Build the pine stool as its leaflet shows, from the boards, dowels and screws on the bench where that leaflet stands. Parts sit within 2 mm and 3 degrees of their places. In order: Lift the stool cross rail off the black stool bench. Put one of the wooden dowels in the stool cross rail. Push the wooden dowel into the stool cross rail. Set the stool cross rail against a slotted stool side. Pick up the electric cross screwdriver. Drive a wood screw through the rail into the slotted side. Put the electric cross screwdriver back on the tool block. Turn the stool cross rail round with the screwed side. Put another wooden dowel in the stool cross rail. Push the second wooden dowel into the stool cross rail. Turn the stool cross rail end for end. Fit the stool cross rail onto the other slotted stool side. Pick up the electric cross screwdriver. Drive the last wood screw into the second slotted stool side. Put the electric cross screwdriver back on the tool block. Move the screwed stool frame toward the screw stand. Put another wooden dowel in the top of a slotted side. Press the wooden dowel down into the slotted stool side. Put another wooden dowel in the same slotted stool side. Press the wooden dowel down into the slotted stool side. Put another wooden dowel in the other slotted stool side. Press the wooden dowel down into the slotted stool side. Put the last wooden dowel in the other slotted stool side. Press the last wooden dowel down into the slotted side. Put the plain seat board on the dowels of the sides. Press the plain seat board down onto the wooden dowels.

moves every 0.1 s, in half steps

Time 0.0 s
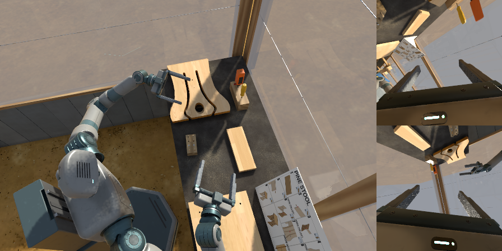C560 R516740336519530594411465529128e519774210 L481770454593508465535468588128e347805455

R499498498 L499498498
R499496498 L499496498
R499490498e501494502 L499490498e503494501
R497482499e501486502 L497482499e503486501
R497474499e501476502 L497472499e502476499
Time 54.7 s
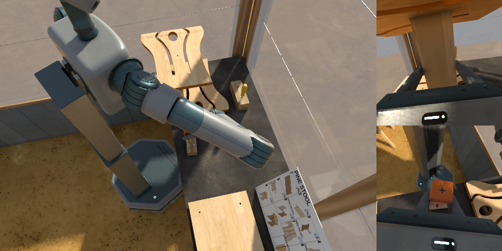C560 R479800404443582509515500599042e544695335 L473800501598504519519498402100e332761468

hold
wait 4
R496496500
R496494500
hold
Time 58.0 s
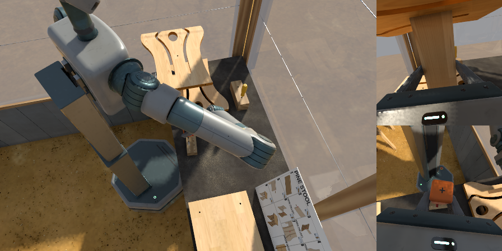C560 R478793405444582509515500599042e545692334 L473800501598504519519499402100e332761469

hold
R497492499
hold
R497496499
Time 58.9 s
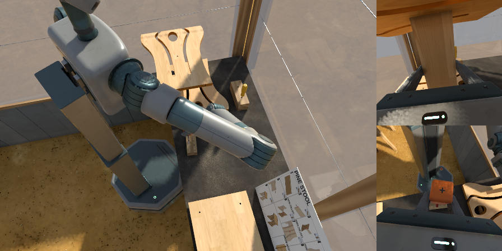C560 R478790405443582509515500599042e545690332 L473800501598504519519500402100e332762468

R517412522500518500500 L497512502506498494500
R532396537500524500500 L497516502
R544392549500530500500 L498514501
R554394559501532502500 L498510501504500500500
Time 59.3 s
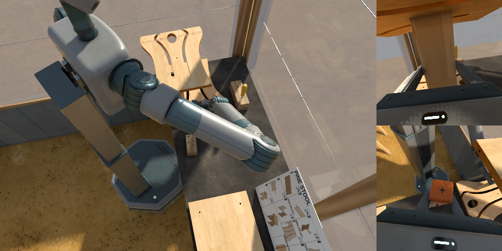C560 R482776409445582514525500597042e545682328 L473803502598501520520501402100e335762467

R559396568501532502500 L498504501
R557398573501530502500
R553396578500528500500
R546394582500526500500e517462527
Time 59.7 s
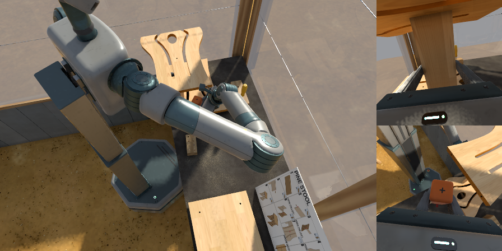C560 R492760420448582524542500591042e545676327 L473804502598501520520501402100e335763468

R538392587500526500500e521462534
R528392590500526500500e525462544
R517394591500524500500e527466551
R506396593500524500500e527468565
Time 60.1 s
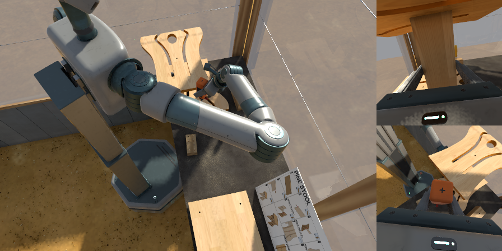C560 R498743434452582531555500584042e549670333 L473804502598501520520501402100e335762468

R498400598502522499500e530464573
R490402600502524499500
R478406604502524499500
R468410606500524500500
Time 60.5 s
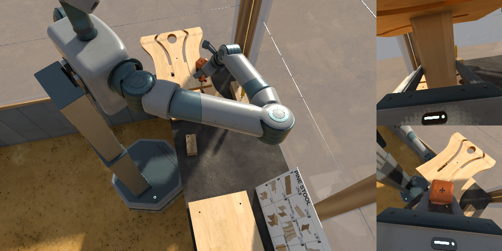C560 R498726451457582538567500575042e554664346 L473804502598501520520501402100e335762468

R458418609501524502500
R450426611501526502500e518452625
R443436610503528501500
R435446608502530499500
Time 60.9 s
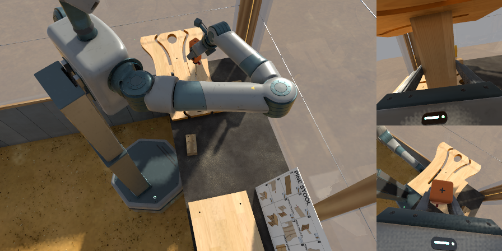C560 R491714469463582543576501565042e557657366 L473804502598501520520501402100e335762468

R428460605502530499500
R423472603500532500500
R420486603501536502500
R419498601501540502500
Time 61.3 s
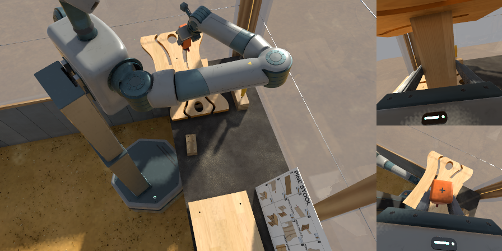C560 R480710486471582549587501550042e556651391 L473804502598500520520501402100e335762468

R426508604503542501500e457498664
R436516610502542499500e447506663
R453522607502538499500e445514643
R467526597500530500500e453520612
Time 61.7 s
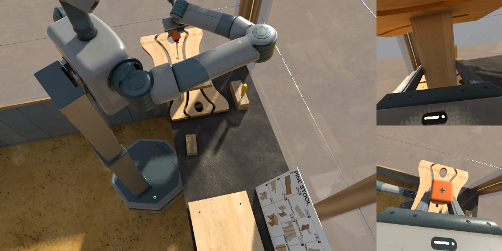C560 R470711502481582554595500532042e549652417 L473804502598500520520501402100e335762468

R481524573501522502500
R492522543
R497514520
hold
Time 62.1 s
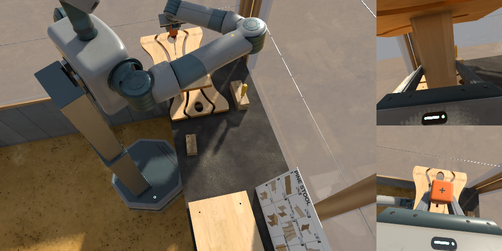C560 R467716514488582556598501520042e544655427 L473804502598500520520501402100e335763467

hold
hold
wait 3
R501496497
R502496496
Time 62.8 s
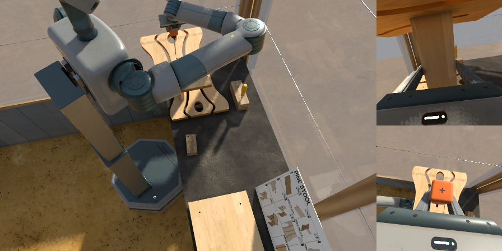C560 R467717514488582556598501520042e544656427 L473804502598500520520501402100e335763467

hold
hold
hold
R498502497
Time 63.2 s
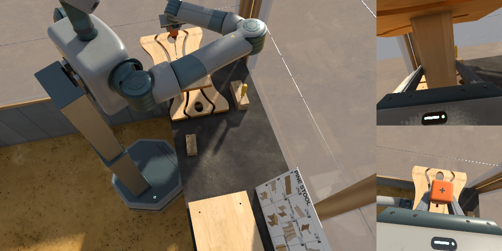C560 R468717514488582556598501520042e544656427 L473804502598500520520501402100e335763467

R499506498
R497514499501500497500
R498518501
R498522501
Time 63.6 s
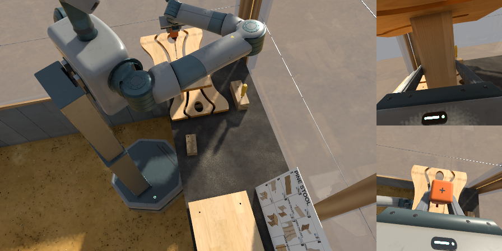C560 R467719514488582556598500520042e544657427 L473804502598500520520501402100e335763467

R498522501
R499520498
R499518498
R498520497
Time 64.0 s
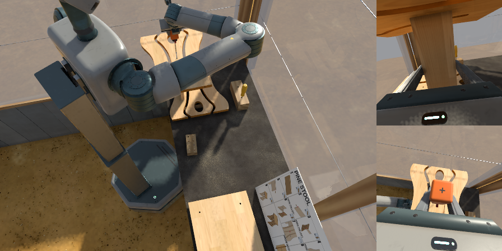C560 R467723514489582556598500520042e544660428 L473804502598500520520501402100e335763467

R499522498
R499524498
R498524497
R500520496
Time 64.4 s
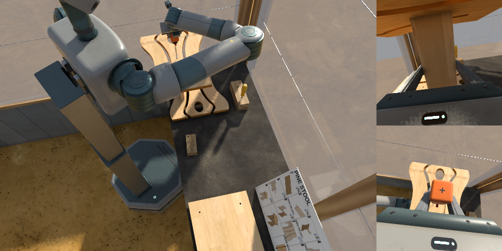C560 R467727515489582556598500520042e544664428 L472804502598500520520500402100e335763467

R500514496
R501508497
hold
hold
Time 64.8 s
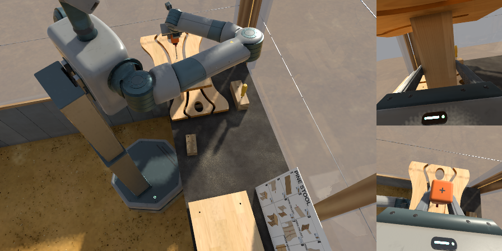C560 R467728514489581557598500520042e544665427 L472804502598500520520500402100e335763467

R499504498
R499510498
R499514498
R499520498
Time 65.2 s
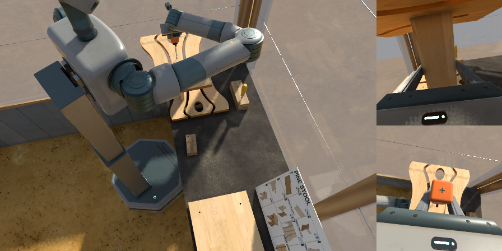C560 R467728514488581557598500520042e544666427 L472804502598500520520500402100e335763468

R501524497497502499500
R501528497497502499500
hold
R501528497
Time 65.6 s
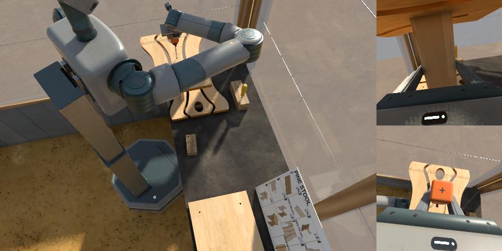C560 R467729514489581557598499520042e544666427 L472804502598500520520500402100e335763468

R501530497
hold
hold
hold
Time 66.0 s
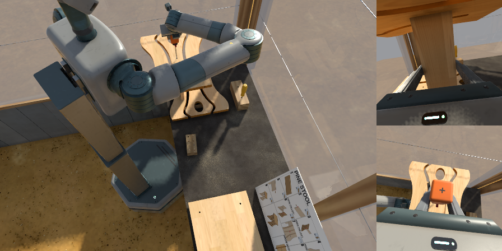C560 R467729514488581557598499520042e544667427 L472804502598500520520500402100e335763468

R502528499
hold
R502528499
hold
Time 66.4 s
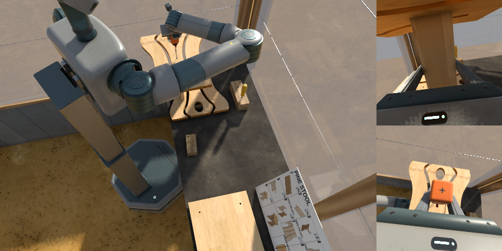C560 R467729514488581557598500520042e544667427 L472804502598500519519500402100e335763468

hold
R501528497
hold
hold
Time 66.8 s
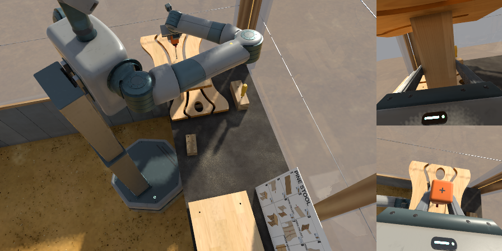C560 R467730514488581557598500521042e544667427 L472804502598500519519500402100e335763468

R502528499
R502528499
hold
R501528497
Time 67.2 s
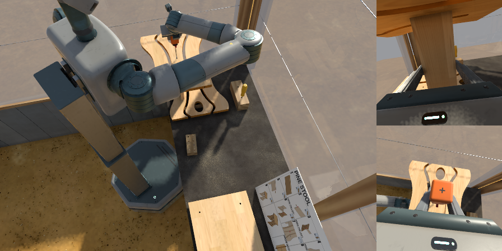C560 R467730514488581557598500521042e544667427 L472804502598500519519500402100e335763468

hold
R502528499
R502528499
R502528499
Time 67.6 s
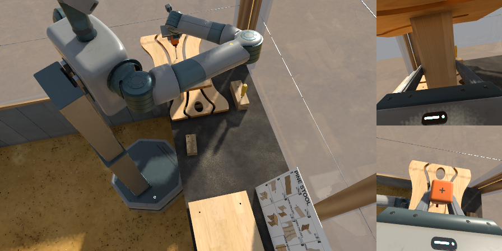C560 R467731514488581557598500521042e544668427 L472804502598500519519500402100e335763468

R501528497
R501530497
hold
hold
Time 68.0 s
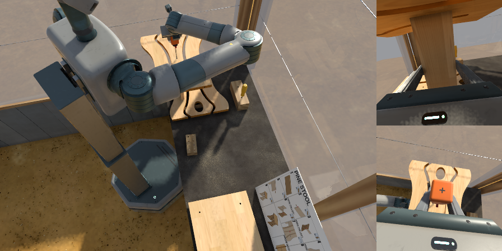C560 R467731514488581557598500521042e544668427 L472804502598500519519500402100e335763469

hold
R502528499
R502528499
R502530499
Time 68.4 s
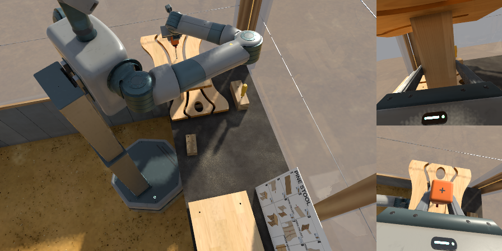C560 R467731514488581557598500521042e544668427 L472804502598500519519500402100e335763469

hold
hold
hold
R501530497
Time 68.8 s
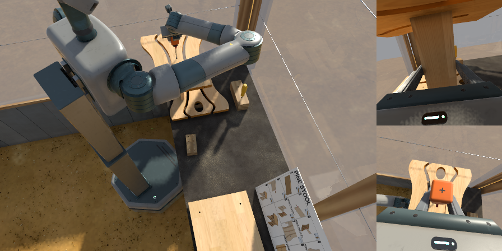C560 R467732514488581557598500521042e544668427 L472804502598500519519500402100e335763469

hold
hold
hold
R502530499
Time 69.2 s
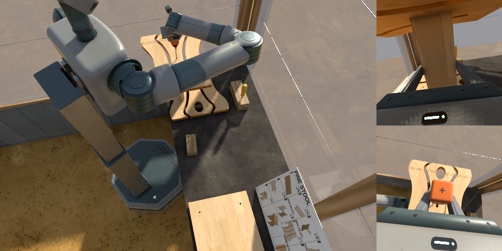C560 R467732514488581557598499521042e544669427 L472804502598500519519500402100e335763469

hold
hold
hold
R502530499
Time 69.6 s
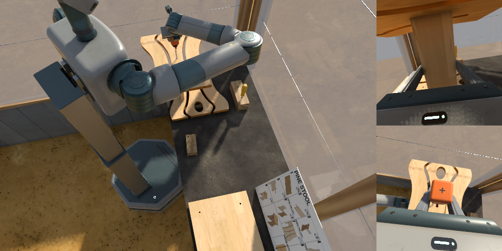C560 R467732514488581557598500521042e544669427 L472804502598500519519500402100e335763469

hold
hold
R502530496
hold
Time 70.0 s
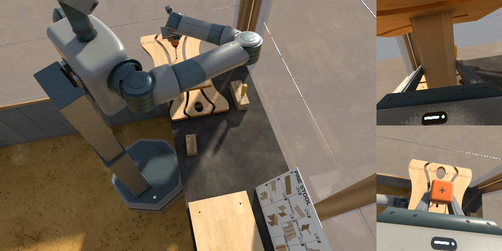C560 R467733514488581557598500521042e544669427 L472804502598500519519500402100e335763469

hold
R502530499
R502530499
hold
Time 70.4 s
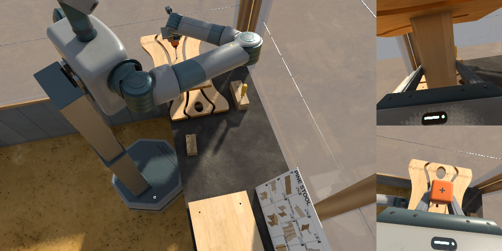C560 R467733514488581557598500522042e544669427 L472804502598500519519500402100e335763469

hold
R503530498
hold
R503530498
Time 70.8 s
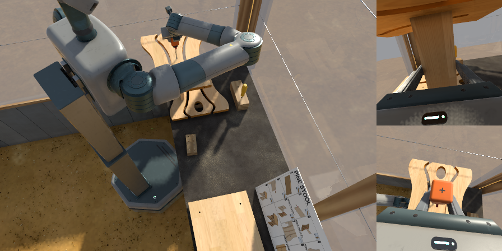C560 R467733514488581557598500522042e544670427 L472804502598500519519500402100e335763469

hold
R502530499
hold
R502530499
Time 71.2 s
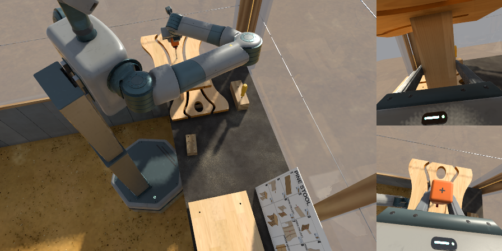C560 R467733514488581557598500522042e544670427 L472804502598500519519500402100e335763469

hold
hold
R503530498
hold
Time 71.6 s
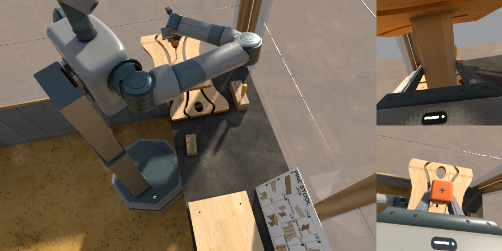C560 R467734514488581557598500522042e544670427 L472804502598500518518500402100e335763469

R503530498
hold
hold
R502530499
